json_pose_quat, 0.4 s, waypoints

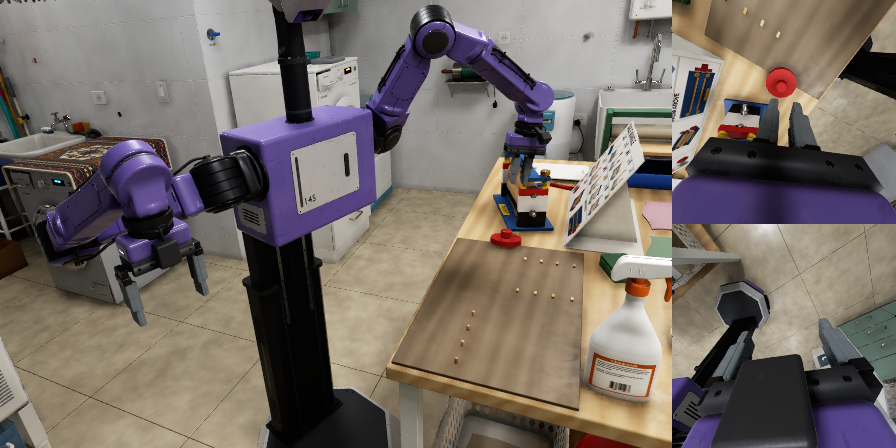R 258 -460 269, 0 0 -100, 0 -100 0, 94. L 354 482 205, -6 -11 -99, -76 -64 11, 18. Base. Camera 908 -674 661, -68 60 -42, 69 72 -9
{"right": {"position": [0.258, -0.460, 0.269], "rotation": [0.000, -1.000, 0.000, 0.000], "gripper": 0.094}, "left": {"position": [0.354, 0.482, 0.205], "rotation": [0.060, 0.907, -0.418, -0.005], "gripper": 0.018}, "base": [0.000, 0.000, 0.000]}

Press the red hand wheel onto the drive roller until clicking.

{"right": {"position": [0.258, -0.460, 0.270]}, "left": {"position": [0.335, 0.483, 0.154], "rotation": [0.120, 0.937, -0.266, 0.195]}}
